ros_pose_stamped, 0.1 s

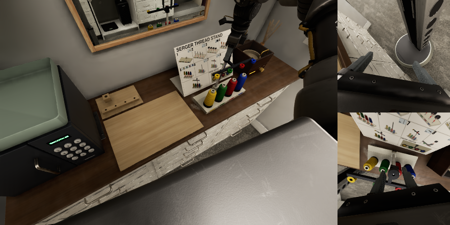R 590 -545 1176, 0 0 -100, 59 -81 0, 44. L 123 202 909, -9 -66 -75, -57 65 -51, 110. Base. Head -22 57. Camera 115 -26 1621, 50 -20 -84, -37 -93 0
right_pose: {position: {x: 0.5905, y: -0.5447, z: 1.1761}, orientation: {x: 0.950, y: 0.311, z: -0.001, w: 0.002}}
right_gripper: {position: 0.0441}
left_pose: {position: {x: 0.1230, y: 0.2015, z: 0.9094}, orientation: {x: 0.266, y: -0.896, z: 0.326, w: 0.145}}
left_gripper: {position: 0.1100}
base: {forward: 0.0000, left: 0.0000, turn_left: 0.000}
head: {pan: -0.383, tilt: 0.997}

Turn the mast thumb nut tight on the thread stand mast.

right_pose: {position: {x: 0.5906, y: -0.5448, z: 1.1759}, orientation: {x: 0.950, y: 0.311, z: -0.001, w: 0.001}}
right_gripper: {position: 0.0041}
left_pose: {position: {x: 0.1230, y: 0.2017, z: 0.9094}, orientation: {x: 0.266, y: -0.895, z: 0.326, w: 0.145}}
head: {pan: -0.381, tilt: 0.997}
